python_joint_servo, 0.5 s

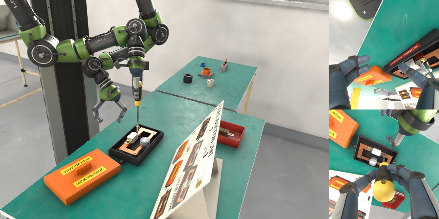R joints -70 14 96 -41 -108 -97, 298 189 227, -1 3 -100, -90 43 2, 22, tips 0 -22 145, 12 15 145, -12 19 145. L joints -78 -33 110 -40 -100 -27, 225 96 79, 37 -17 -91, 42 91 0, 59, tips 0 39 137, 12 -38 138, -12 -37 138. Torso joints 838. Base. Camera 1154 -188 685, -75 44 -49, 48 87 6
right.servo_j([-1.227, 0.236, 1.674, -0.716, -1.881, -1.696])
right.gripper.move(0.022)
right.move_thumb(0.000, -0.022, 0.145)
right.move_index(0.012, 0.015, 0.145)
right.move_middle(-0.012, 0.019, 0.145)
left.servo_j([-1.362, -0.568, 1.924, -0.699, -1.745, -0.468])
left.gripper.move(0.059)
left.move_thumb(0.000, 0.039, 0.137)
left.move_index(0.012, -0.038, 0.138)
left.move_middle(-0.012, -0.037, 0.138)
torso.move(0.838)
base.move(0.000, 0.000, 0.000)

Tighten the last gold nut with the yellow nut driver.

right.servo_j([-1.146, 0.104, 1.862, -0.327, -1.375, -2.630])
right.gripper.move(0.007)
right.move_thumb(0.000, 0.004, 0.134)
right.move_index(0.012, -0.006, 0.135)
right.move_middle(-0.012, -0.005, 0.134)
left.servo_j([-1.361, -0.568, 1.924, -0.699, -1.744, -0.469])
left.move_middle(-0.012, -0.038, 0.138)
